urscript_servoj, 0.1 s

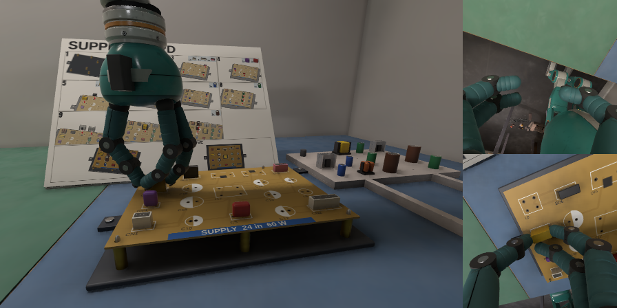R joints 121 37 -83 99 -83 83 15, 450 32 55, 0 0 -100, -30 -95 0, 10, tips 0 -17 145, 12 20 147, -12 0 143. L joints 85 131 -32 141 -49 88 -30, 272 326 202, 0 1 -100, 28 -96 -1, 43, tips 0 31 130, 12 -29 130, -12 -29 131. Torso joints 379. Base. Head -11 15. Camera 186 -18 150, 95 -19 -26, -19 -98 0
servoj([2.1097, 0.6449, -1.4407, 1.7279, -1.4546, 1.4421, 0.2611]) # right
rq_move(235) # right
set_thumb([0.000, -0.017, 0.145]) # right
set_index([0.012, 0.020, 0.147]) # right
set_middle([-0.012, 0.000, 0.143]) # right
servoj([1.4825, 2.2794, -0.5617, 2.4580, -0.8539, 1.5309, -0.5247]) # left
rq_move(168) # left
set_thumb([0.000, 0.031, 0.130]) # left
set_index([0.012, -0.029, 0.130]) # left
set_middle([-0.012, -0.029, 0.131]) # left
set_torso([0.379])
set_base([0.000, 0.000, 0.0000])
set_head([-0.1962, 0.2640])

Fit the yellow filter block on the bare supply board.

rq_move(233) # right
set_thumb([0.000, -0.018, 0.145]) # right
set_index([0.012, 0.022, 0.147]) # right
set_middle([-0.012, 0.002, 0.143]) # right
set_base([0.000, 0.000, -0.0001])
set_head([-0.1987, 0.2646])
